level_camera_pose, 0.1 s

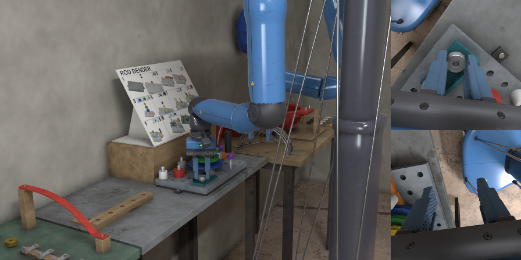R 225 408 1573, 0 100 0, 87 0 -50, 58. L 9 484 1385, 0 100 0, -100 0 2, 26. Base. Camera 546, -1 23 97, 100 2 0
R556602643500600500587500450058 L502621596500600500400500502026 B500500500

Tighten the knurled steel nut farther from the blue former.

L502621597500600500412500547000
